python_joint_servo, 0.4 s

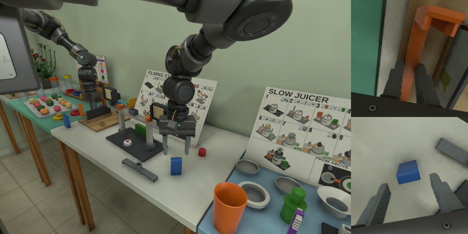R joints 88 27 -122 109 -60 -11 117, 444 -207 100, -1 0 -100, -80 60 0, 60. L joints 80 62 -123 107 -50 -16 -37, 380 445 46, 0 0 -100, 22 -98 0, 18. Torso joints 847. Base. Camera 109 -587 448, 60 69 -41, 76 -65 2
right.servo_j([1.543, 0.463, -2.125, 1.910, -1.040, -0.198, 2.044])
right.gripper.move(0.060)
left.servo_j([1.394, 1.088, -2.149, 1.860, -0.874, -0.275, -0.650])
left.gripper.move(0.018)
torso.move(0.847)
base.move(0.000, 0.000, 0.000)

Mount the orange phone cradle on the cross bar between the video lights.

right.servo_j([1.543, 0.464, -2.125, 1.913, -1.040, -0.198, 2.045])
left.servo_j([1.460, 1.119, -2.142, 1.920, -0.942, -0.264, -0.617])
left.gripper.move(0.013)
